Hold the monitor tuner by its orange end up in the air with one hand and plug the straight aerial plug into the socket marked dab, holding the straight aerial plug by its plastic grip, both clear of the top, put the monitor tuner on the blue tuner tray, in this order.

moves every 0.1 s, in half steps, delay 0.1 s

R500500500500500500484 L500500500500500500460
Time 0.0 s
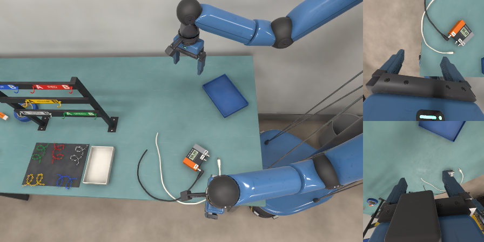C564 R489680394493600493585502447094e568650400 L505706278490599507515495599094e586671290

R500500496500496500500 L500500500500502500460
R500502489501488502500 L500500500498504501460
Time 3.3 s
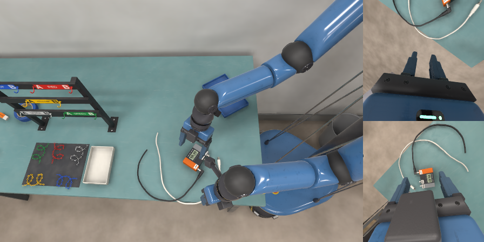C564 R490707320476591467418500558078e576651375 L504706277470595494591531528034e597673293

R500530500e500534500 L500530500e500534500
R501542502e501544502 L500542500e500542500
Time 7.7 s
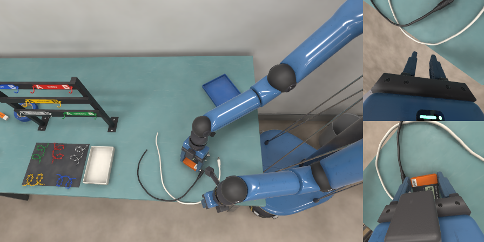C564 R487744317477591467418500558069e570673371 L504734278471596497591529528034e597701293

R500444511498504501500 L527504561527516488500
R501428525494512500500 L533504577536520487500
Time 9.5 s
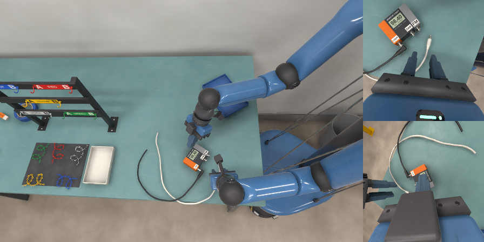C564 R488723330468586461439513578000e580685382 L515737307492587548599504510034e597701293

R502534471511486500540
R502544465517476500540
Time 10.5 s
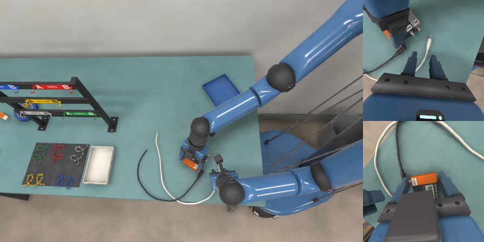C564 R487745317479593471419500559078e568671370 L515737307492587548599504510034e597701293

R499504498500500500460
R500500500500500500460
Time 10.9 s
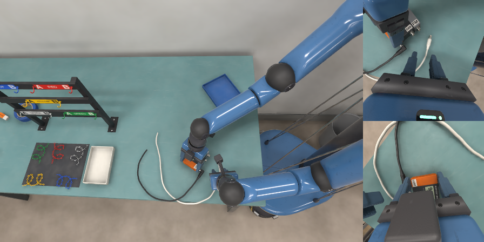C564 R487745317479593471419500558069e568669369 L516737307492587548599504510034e597701293

R500500500500500500490
R500500500500500500490
R500500500500500500490
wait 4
R500494500 L501500502
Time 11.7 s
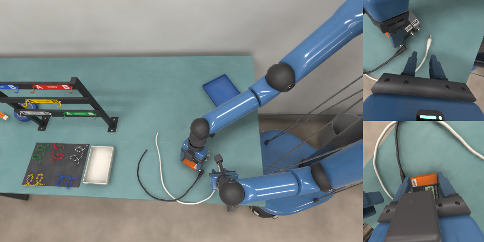C564 R487745317479593471419500559069e568670369 L515737307492587548599504510034e597701293

R500484500 L501500504502502499500
R499468503 L503502508504502499500
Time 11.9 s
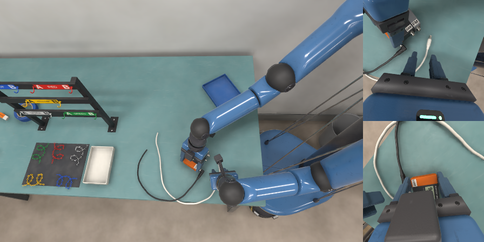C564 R487745317479593471419500559069e568670369 L516737307492587548599504510034e597701293

R501456508500502500500 L503504509506502500500
R502444516497506499500 L507504512508504499500
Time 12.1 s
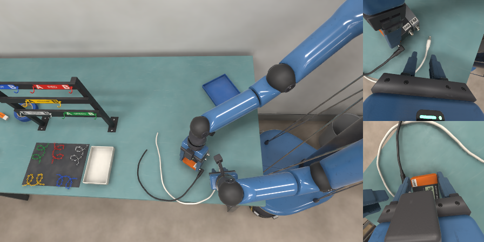C564 R487741317479593471419500559069e569671370 L516738308493586550600503509034e597701293

R503436525494512500500 L507504512508504499500
R504438535489520500500 L506504515508504499500
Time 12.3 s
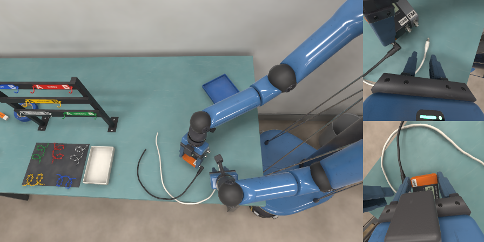C564 R487734320478593470421501561069e571674372 L516738309494585553600502507034e597701293

R503444544486526497500 L506504515508504499500
R505454549482532496500 L506504515510504498500
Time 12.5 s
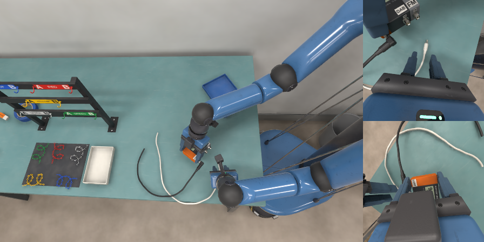C564 R487728324475592468427504568069e574678375 L517739311495583555600502506034e597701293

R507466548480534497500 L503506514510504498500
R512478538482532496500 L502506512508504499500
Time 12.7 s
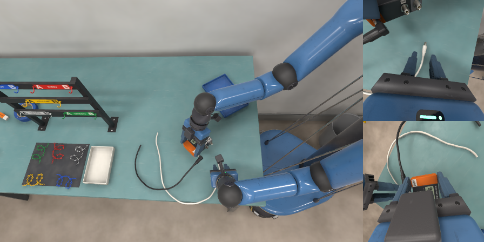C564 R488723329472589465436510576069e576681379 L517739312497581559600501504034e597701293

R513484525483526495500 L503504509506502498500
R513490506488516496500 L502502506504502499500
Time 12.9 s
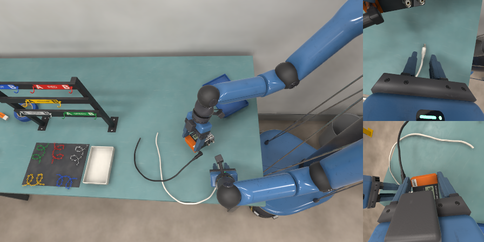C564 R489721333470587462445517582069e580685382 L517740314498579561600500503034e597701293

R511492494495508498500 L501502502
hold
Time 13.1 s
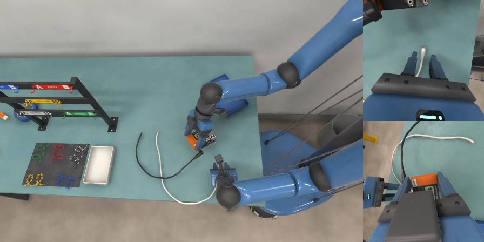C564 R490720333469586460450521584069e582687384 L518740314499579562600500502034e597701293

hold
hold
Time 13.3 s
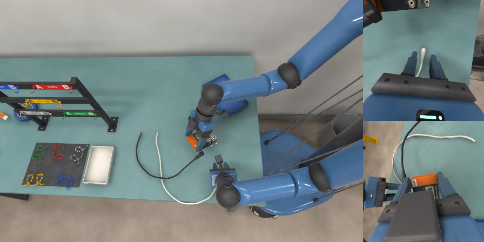C564 R491720333469586460450521584069e583687383 L518740314499579562600500502034e597701293

hold
L501506508
L501516515502500499500
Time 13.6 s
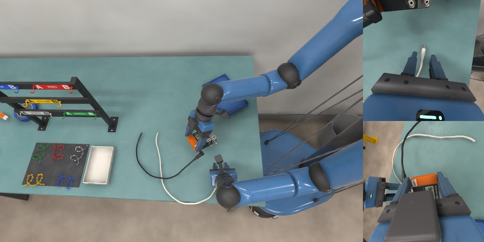C564 R491720333469586460450521584069e582687383 L517740314499579562600500502034e597701293

L501524519
L500530523
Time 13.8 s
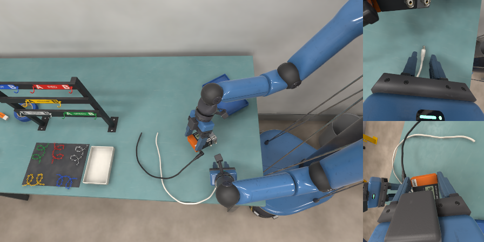C564 R491720333469586460450521584069e582687383 L518742316499578562600500502034e597701293

L500528523501500502500
L501522519
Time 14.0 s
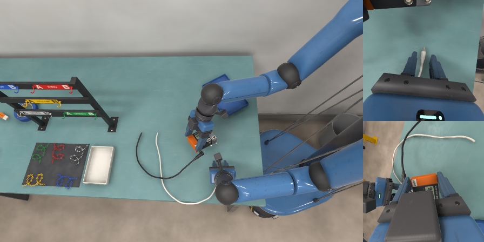C564 R491720333469586460450520584069e582687383 L517746318499578562600499502034e597701294

L500512511
L500508506
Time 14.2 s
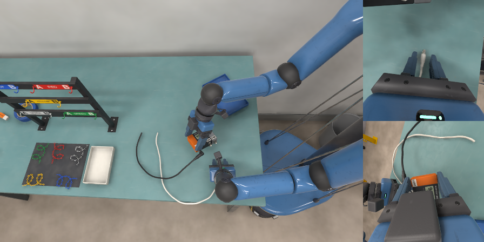C564 R491720333469586460450520584069e582687383 L517748321499578563600500502034e598701294

hold
hold
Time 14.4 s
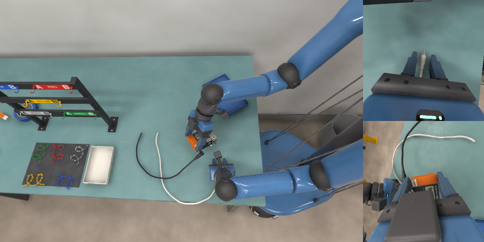C564 R491720333469586460450520584069e582687383 L517749321499578563600500502034e598701294

L500498500500500500466
hold
hold
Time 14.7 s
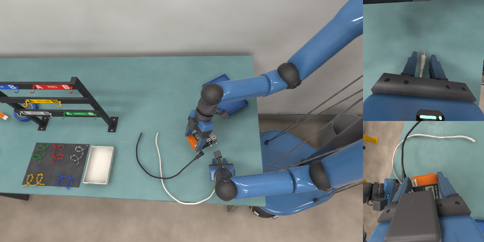C564 R491720333469586460450520584069e582687383 L517749321499578563600500502034e598701294

hold
hold
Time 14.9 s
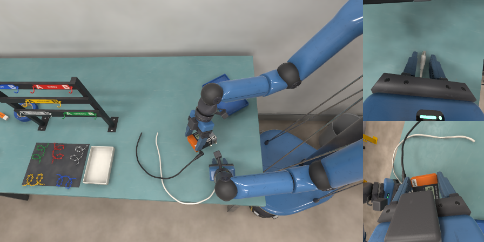C564 R491720333469586460450520584069e582687383 L517749321499578563600500502025e598701294

hold
hold
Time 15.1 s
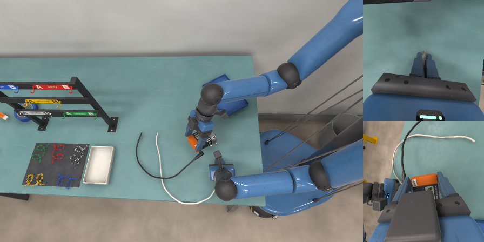C564 R491720333469586460450520584069e582687383 L517749321499578563600500502011e598701294

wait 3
L500492500
L500482500
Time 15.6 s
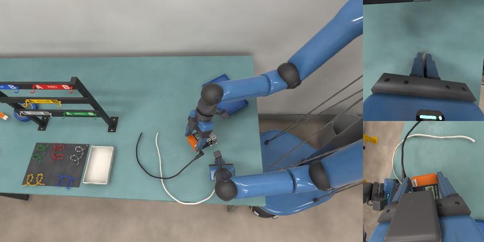C564 R491720333469586460450520584069e582687383 L517749321499578563600500502011e598701294

L502466499
L502452499498498501500
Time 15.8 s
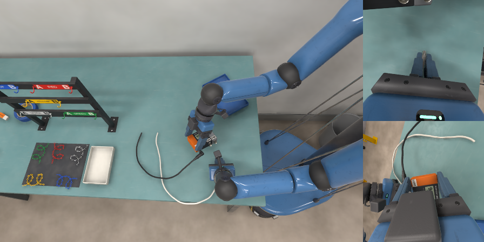C564 R491720333469586460450520584069e582687383 L517747321499578563600500502011e597701294

L500436500495492504500
L500428500489486506500
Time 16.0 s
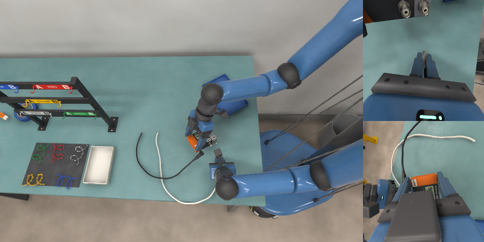C564 R491720333469586460450521584069e582687383 L517742321498578562600501503011e598701294

L497428499482476509500
L493434498478468515500
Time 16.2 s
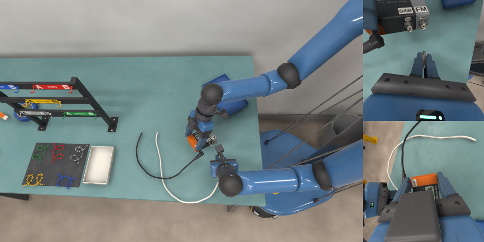C564 R491720333469586460450521584069e582687383 L517734321493581559600503508011e600702295

L491446499477462519500
L488458502480462520500
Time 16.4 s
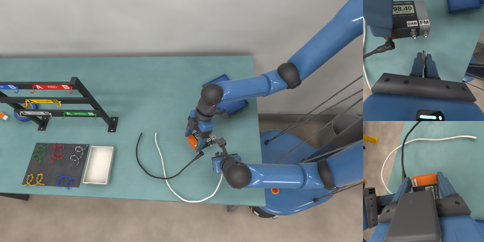C564 R491720333469586460450521584069e582687383 L516727321482585550598510520011e603702295

L486470509484466519500
L486482514487472516500
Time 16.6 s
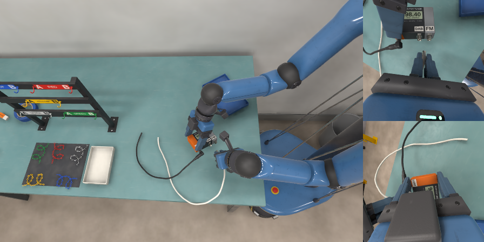C564 R491720333469586460450520584069e582687383 L515722321469586539593519533011e607702296

L486492514492484512500
L490498512
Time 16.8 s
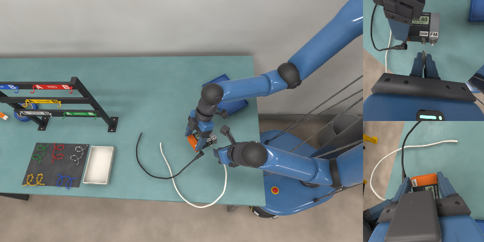C564 R491720333468586460450520584069e582687383 L514720323460586531587526541011e610702295

L496502508501498502500
L499500503
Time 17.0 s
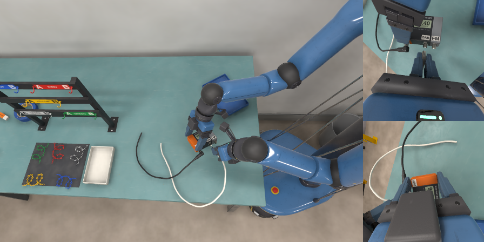C564 R491720333469586460450520584069e582687383 L512720324457586528586529543011e610702295

hold
hold
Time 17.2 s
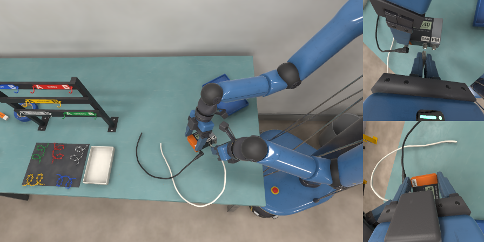C564 R491720333469586460450521584069e582687383 L512720324456585528585529544011e610702295

L499500503497500499500
L498502505495500498500
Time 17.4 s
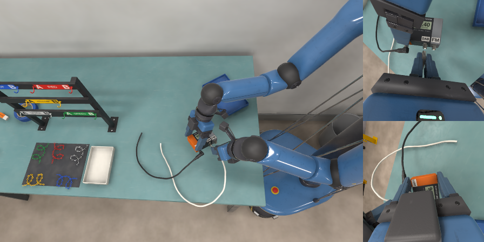C564 R491720333469586460450520584069e582687383 L512720324456585529585529544011e610702295

L496502506
L496500508
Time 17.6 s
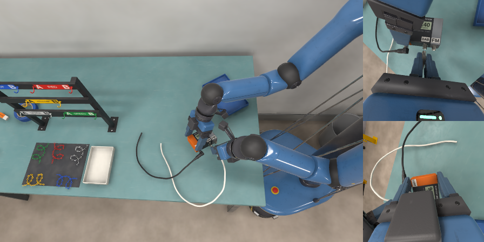C564 R491720333468586460450520584069e582687383 L512720325457586527585529543011e609702295

L498500505
L500500504
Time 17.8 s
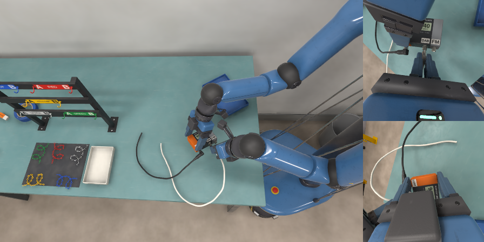C564 R491720333469586460450521584069e582687383 L511721326457586527585529543011e608702296

R502498499 L499500503
L499500503
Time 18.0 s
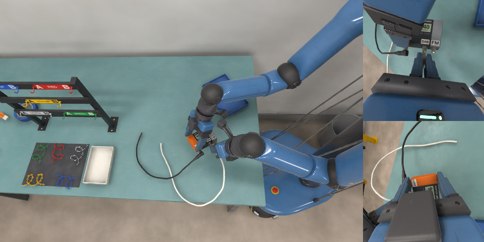C564 R491720333468586460450520584069e582687383 L511721326457586527585529543011e608702296

L499500503
hold
